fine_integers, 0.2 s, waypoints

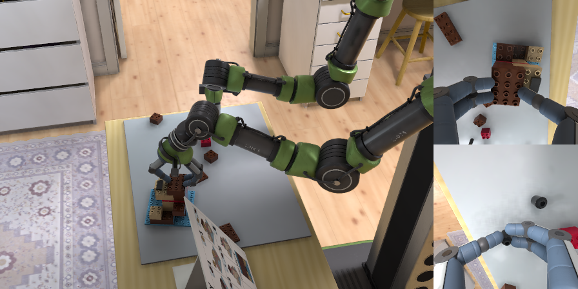R 489 -374 24, 3 -1 -100, 14 99 0, 5, tips 0 -12 128, 12 8 128, -12 14 131. L 649 -22 114, 0 0 -100, 97 -24 0, 33, tips 0 26 129, 12 -24 130, -12 -24 130. Base. Camera 733 989 1200, -14 -72 -68, -98 19 0
48934,-37386,2433,2145,31025,-91,543,0,-1183,12826,1152,774,12833,-1151,1366,13079,64883,-2192,11387,-24740,-19277,-14,3283,0,2605,12942,1152,-2383,13009,-1151,-2391,12979,0,0,0

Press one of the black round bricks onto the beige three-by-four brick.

50482,-34813,5381,4587,27919,1340,0,0,-983,12826,1151,830,12871,-1152,866,12879,64847,-2151,11496,-24687,-19243,62,3608,0,2805,12942,1152,-2583,13009,-1151,-2591,12979,-1,17,2
